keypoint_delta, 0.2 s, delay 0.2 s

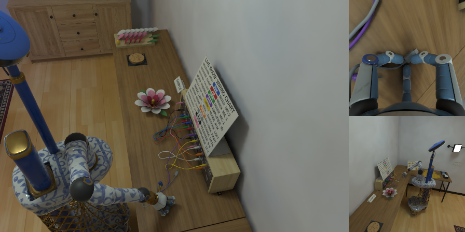R 46 1422 622, 54 82 18, 65 -28 -70, 18, tips 0 -17 132, 15 8 133, -15 9 132. Base. Camera 1430, 4 74 67, 100 -5 0

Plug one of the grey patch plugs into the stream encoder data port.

R501506499510496488492503508t500506500i493496500m507496500 B500500500
